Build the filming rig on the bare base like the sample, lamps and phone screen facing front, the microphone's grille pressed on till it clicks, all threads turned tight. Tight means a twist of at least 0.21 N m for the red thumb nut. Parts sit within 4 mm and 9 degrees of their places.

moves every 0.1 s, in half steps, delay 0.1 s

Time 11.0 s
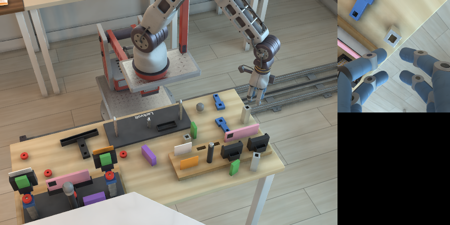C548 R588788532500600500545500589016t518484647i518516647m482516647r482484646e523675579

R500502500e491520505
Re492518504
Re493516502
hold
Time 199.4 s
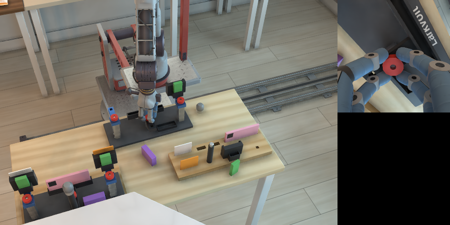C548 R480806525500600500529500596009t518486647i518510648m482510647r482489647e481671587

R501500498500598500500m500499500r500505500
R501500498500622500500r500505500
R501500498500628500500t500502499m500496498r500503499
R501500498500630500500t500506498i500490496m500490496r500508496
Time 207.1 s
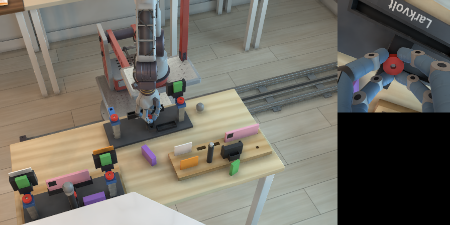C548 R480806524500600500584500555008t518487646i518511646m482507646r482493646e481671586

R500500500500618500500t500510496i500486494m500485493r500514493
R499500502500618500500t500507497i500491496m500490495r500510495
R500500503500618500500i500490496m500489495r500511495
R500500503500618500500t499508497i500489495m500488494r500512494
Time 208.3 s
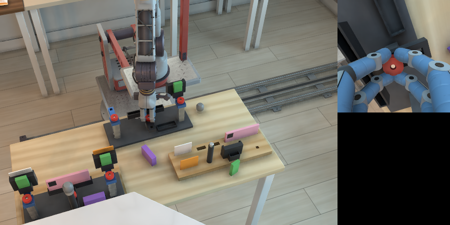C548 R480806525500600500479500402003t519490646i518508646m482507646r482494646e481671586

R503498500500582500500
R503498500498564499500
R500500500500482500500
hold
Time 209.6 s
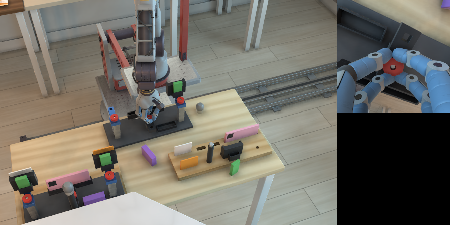C548 R480806525500600500420500440000t519491646i518506645m482506646r482497645e481671586

hold
hold
R500500500500500500500
hold
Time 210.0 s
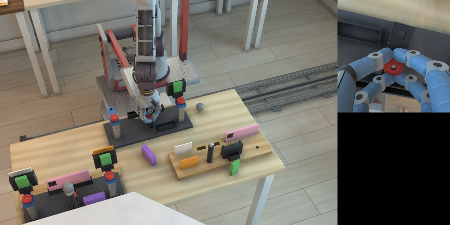C548 R480806525500600500416500446000t519492645i518506645m482506646r482497645e481671586

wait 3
R500500500500500500500
Rm500486493r500511494
Rm500488493r500510494
Rt499507497m500487493
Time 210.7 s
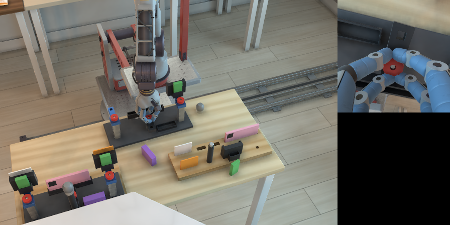C548 R480806525500600500417500445000t519492645i518505645m482505645r482496645e481671586

R500500500500500500500m500488494r500509494
Rm500489494
Rm500490494r500508494
Rr500507495
Ri500490495m500492494r500506495
R503498500t499502499i500496498m500500498r500499498
R506496499500500500500t499494501i500507501m500513501r500486501
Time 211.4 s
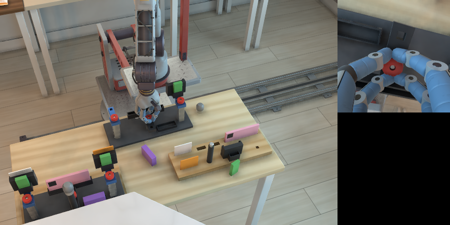C548 R480806525500600500417500444000t519492645i518505645m482506644r482496644e481671586

Rt499490502i500513502m500520503r500478503
Rt499489502i500514502m500520503r500477503
Ri500514502m500511502r500483503
Rt500498500i500506501m500502500r500496501
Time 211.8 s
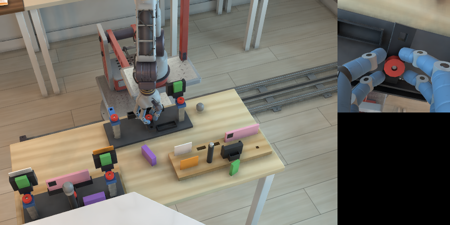C548 R480806524500600500417500444022t518481647i518519647m482525647r482474647e481671586

Rt500498500m500499500r500501500
R500488500t500496500i500503500m500501500r500500499
R500470497m500501500r500500499
R501460480
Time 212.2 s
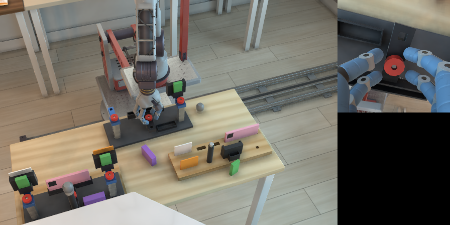C548 R480803524500600500417500444030t518477647i518523647m482525647r482474646e481671588

R499464456500502500500m500499500r500501501
R498478422500504500500
R496494392500506500500
R495508381r500501500
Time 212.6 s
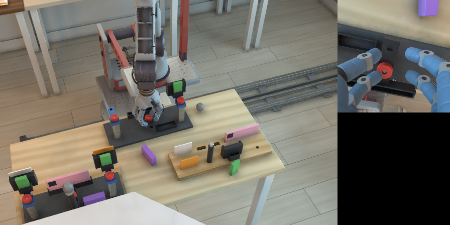C548 R480798510500600500416500446031t518476647i518524647m482525647r482475647e481672581

R495514388500504500500
R497514413
R499512440m500499500r500502500
R499506469499502502500
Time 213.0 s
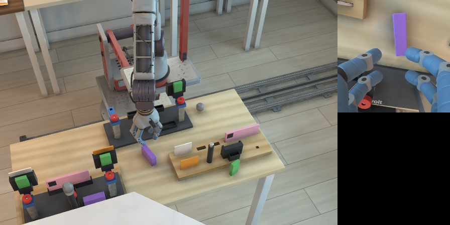C548 R479801492500600501415501448031t518476647i518524647m482524647r482475647e481678565

hold
hold
hold
R503516487498494499500
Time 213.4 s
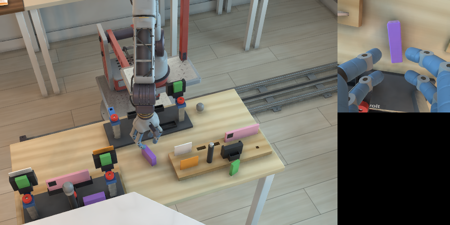C548 R479801490500600500414500449031t518476647i518524647m482524647r482477647e481678564

R507536475500490500500
R509558476500490500500
R506564487500494500500
R501554496
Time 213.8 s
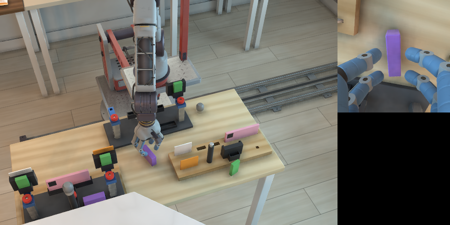C548 R480809487500600500417500444031t518476647i518524647m482524647r482477647e481681557

R501536498500498500500
R500516500
hold
hold
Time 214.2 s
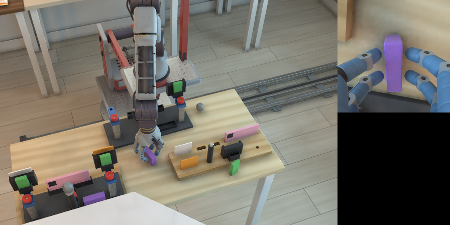C548 R480816486500600500418500443031t518476647i518524647m482524647r482477647e481685552

hold
Rt500505500i500496500m500496500r500505500
Rt500506500i500494500m500495500r500506500
Rt500506500m500494500r500506500
Rt500506500i500494500m500494500r500506500
Rt500504500i500494500m500494500r500506500
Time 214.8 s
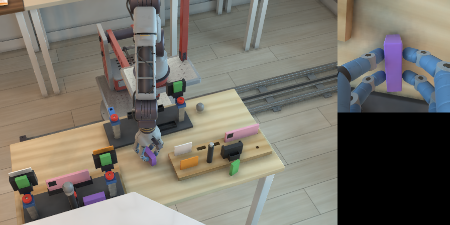C548 R480816486500600500418500443021t518482647i518519647m482519647r482482647e481685552

Rt500504498i500494498m500494498r500507498
Rt500510495i500485494m500486494r500515493
Rt500516492i500477489m500478489r500523488
Rt500517492i500477489m500477489r500524488
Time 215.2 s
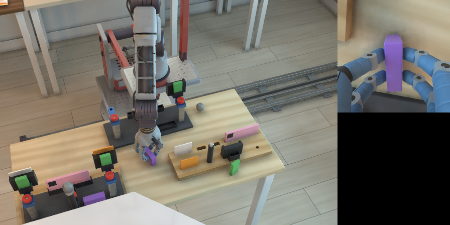C548 R480816486500600500418500443017t518484647i518517647m482517647r482484647e481685552

Rt500516493r500523489
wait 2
R500480500500496500500
R500458503500490500500
R504432508500474500500
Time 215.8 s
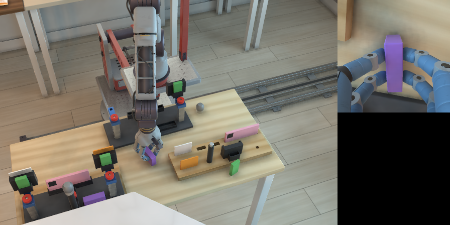C548 R480815486500600500418500442017t518484646i518517647m482517646r482484646e481684552

R508420516500460500500
R513420528500450500500
R519430541500446500500
R525448556500440500500
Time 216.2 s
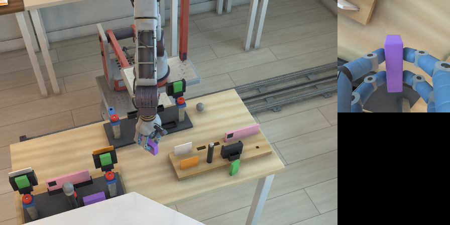C548 R482799490500600500438500421017t518484646i518517647m482517646r482484646e482677567

R530462568500436500500
R539480582501426498500
R543490593501420498500
R547502601500420500500
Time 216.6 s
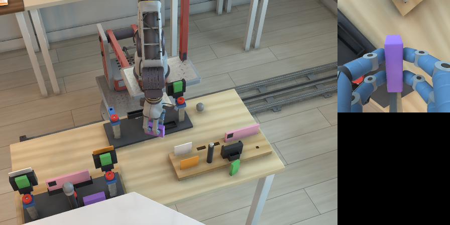C548 R489792505500600499482499402017t518484646i518517647m482517646r482484646e484672583

R545510600500426500500
R538522581500444500500
R525532558500462500500
R513548531501480498500
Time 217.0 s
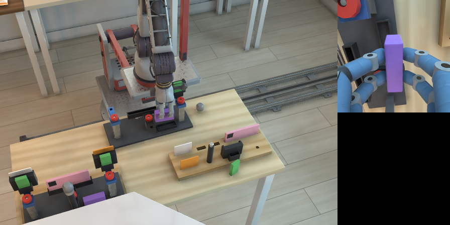C548 R497794521500600499524498403017t518484646i518517647m482517646r482484646e484670593

R506558512
R502554501
R500538500
R500520500
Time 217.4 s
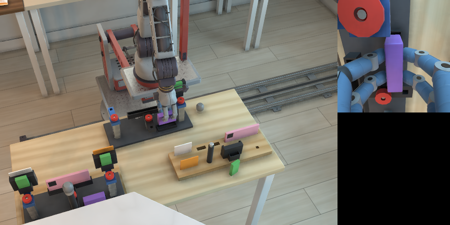C548 R499806526501600499533499406017t518484646i518517647m482517646r482484646e486671586

hold
hold
hold
R500500497
R498502496499500502500
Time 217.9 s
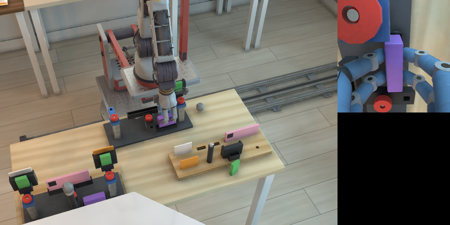C548 R499807525501600499532499405017t518484646i518517647m482517646r482484646e486671585

R498504496
R498506499
R500510500
R500510500
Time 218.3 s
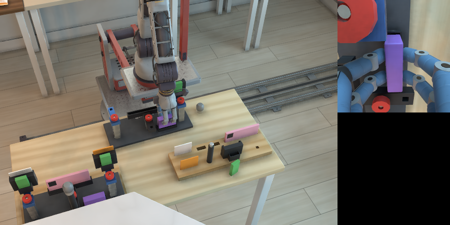C548 R498809525500600499532499405017t518484646i518517647m482517646r482484646e486672584

R500510500
R500510500
R500510500
R500510500
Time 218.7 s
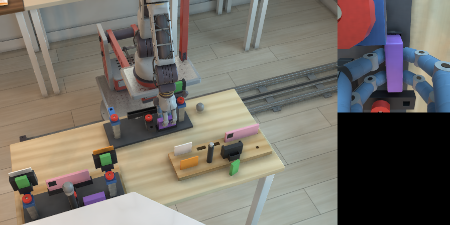C548 R498811525500600499532499405017t518484646i518517647m482517646r482484646e487672582

R500508500
hold
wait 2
R500502500t500508497i500488495m500488495r500512495
Rt500501500i500499500m500499500r500501500
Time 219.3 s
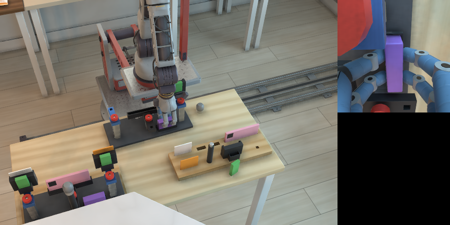C548 R498812525500600499532499405017t518484646i518517647m482517646r482484646e487673580

Rt500499500i500501500m500501500r500499500
hold
Rt500499500r500499500
Ri500501500m500501500
Rt500495500i500504500m500504500r500495500
Rt500493500i500506500m500506500r500494500
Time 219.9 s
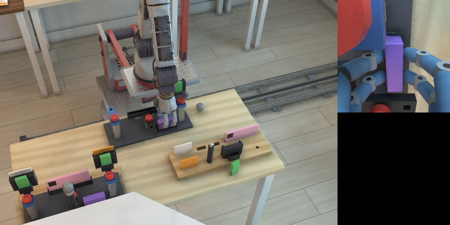C548 R498812525500600499532499405022t518482647i518520647m482520647r482482647e487673580

Rt500495500i500504500m500504500
R500498500i500501500m500501500r500498500
R500484500
R500468500
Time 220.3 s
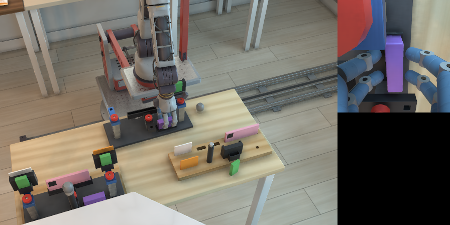C548 R498812525500600499532499405032t518476647i518524647m482524647r482477647e487672581

R500472500
hold
R500498500
hold
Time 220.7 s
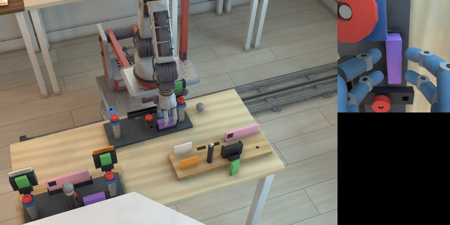C548 R498808525500600499532499405032t518476647i518524647m482524647r482477647e486672585

R500500500
R500492500t500504500i500496500m500496500r500504500
R500472500t500505500i500494500m500495500r500506500
R500444500t500505500m500495500
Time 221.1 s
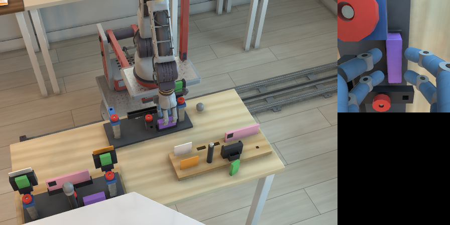C548 R498806525500600499532498405025t518479647i518521647m482521647r482479647e486671587

R500416500t500504499i500494498m500494498r500506498
R504402498502502501500t500501500i500499500m500499500r500501500
R512406497t500501500m500499500
R527424496m500501501
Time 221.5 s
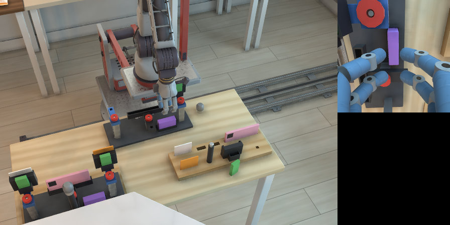C548 R499790525500600499532499405019t518482646i518517646m482517646r482483646e484669597

R543440494
R563456489
R580474487
R595492484500500500500
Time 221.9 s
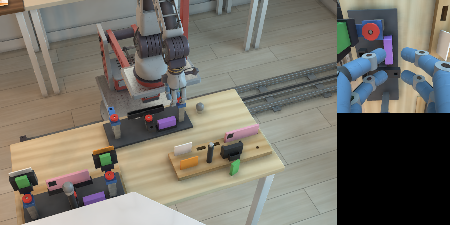C548 R511778523500600499532499405019t518483647i518518647m482518647r482482647e484669601

R610508481
R621520479
R628530477
R628536477501502498500
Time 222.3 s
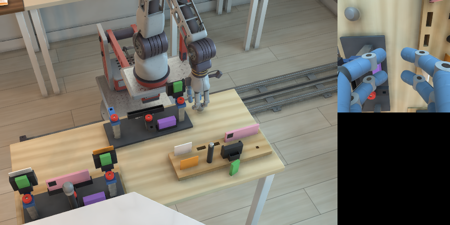C548 R534781519499600499532500405019t518483647i518518647m482518647r482482647e493671589

R628540477
R628540477
R630540478
R623538478
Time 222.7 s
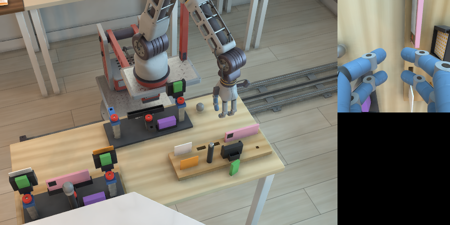C548 R560789514499600500531500405019t518483647i518518647m482518647r482482647e509677576

R607534481
R585526483500502500500
R559518491
R533510493
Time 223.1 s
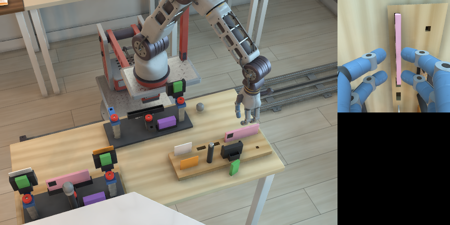C548 R578795511498600500530501405019t518483647i518518647m482518647r482482647e521685569

R512504497
hold
hold
R498520499500498497500
R498540496
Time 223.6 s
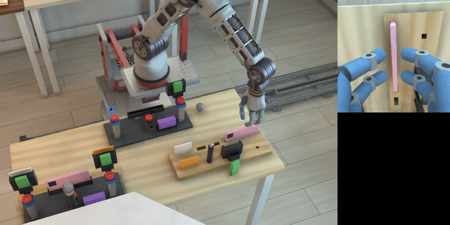C548 R580796510499600500530501405019t518483647i518518647m482518647r482482647e522686568

R497558498
R498558499501500498500
R500548500
R500532500
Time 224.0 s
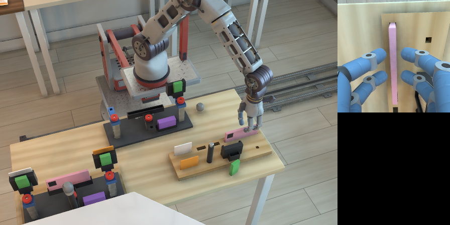C548 R580806510500600501531501405019t518483647i518518647m482518647r482482647e526689564

R500514500
R500504500
hold
R500500500
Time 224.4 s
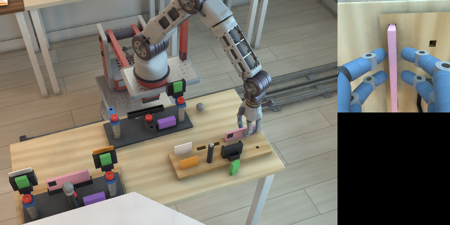C548 R580809510500600501531501405019t518483647i518518647m482518647r482482647e526689564

hold
Rt500503500i500496500m500496500r500504500
Rt500505500i500494500m500495500r500506500
Rt500505500m500494500r500506500
Rt500505500i500494500m500494500r500506500
Rt500505500i500494500m500494500r500506500
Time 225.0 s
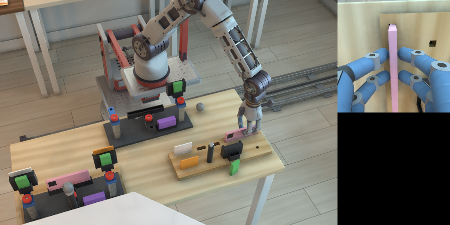C548 R580809510500600501531501405008t518488647i518512647m482512647r482488647e526689564

Rt500501500i500498499m500498499r500502499
Rt500506497i500490495m500490495r500511495
Rt500512493i500481490m500482490r500519490
Rt500516492i500477488m500477488r500524487
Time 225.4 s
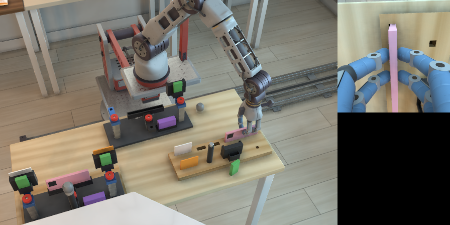C548 R580809510500600501531501405005t518489646i518511646m482511646r482490647e526689564

hold
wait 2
R500480500
R497460500
R488446503
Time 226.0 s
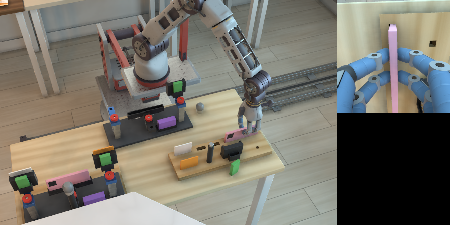C548 R580809510500600501531501405004t518490646i518510646m482510646r482490646e526689564

R468446508
R438438517
R409432524
R390430532
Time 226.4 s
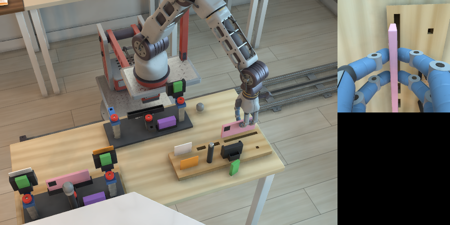C548 R571796512501600501531500405004t518490646i518510646m482510646r482490646e514680572

R383432534
R380432535500502503500
R380432532
R379434534
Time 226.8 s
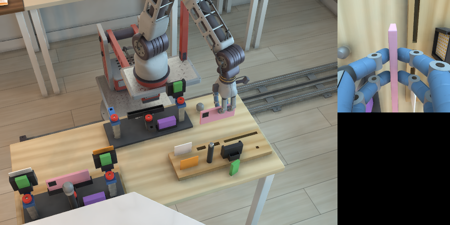C548 R551784518501600500531500405004t518490646i518510646m482510646r482490646e500673583

R379434534
R379434534500502503500
R379434534
R379434534
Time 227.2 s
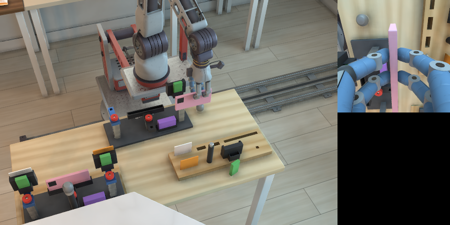C548 R524769526501600500530500404004t518490646i518510646m482510646r482490646e482669606

R379436534
R376444534
R379454534500502503500
R391476531
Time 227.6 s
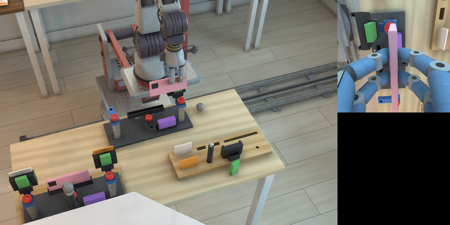C548 R502758532501600500530500404004t518490646i518510646m482510646r482490646e478670620

R408500526
R433534516
R460562509
R483596502
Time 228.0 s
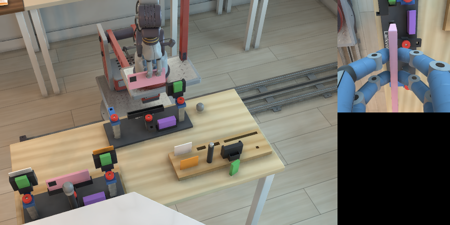C548 R483759538500600500529500404004t518490646i518510646m482510646r482490646e481671629

R494618501
R498620499
R500604500
R500574500
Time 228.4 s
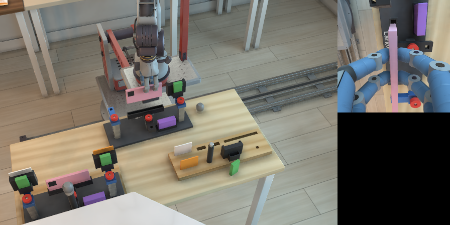C548 R481782538500600500529500404004t518490646i518510646m482510646r482490646e481669617

R500548500
R500522500
hold
hold
